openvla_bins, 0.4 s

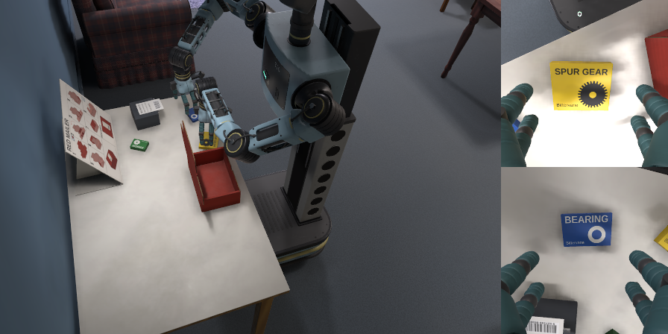R -268 -265 1609, -5 61 79, 53 69 -50, 89, tips 19 -53 131, 19 53 131, -19 53 131, -19 -53 131. L -165 -142 1542, -5 62 78, -6 78 -62, 102, tips 18 59 131, 19 -59 131, -19 -59 131, -19 59 131. Base. Camera 1839, 5 -62 -79

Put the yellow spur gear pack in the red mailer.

137 130 135 128 128 128 204 128 128 128 128 128 128 128 128 128 128 128 128 128 128 128 128 128 128 233 128 128 128 128 128 128 128 128 128 128 128 128 128 128 128
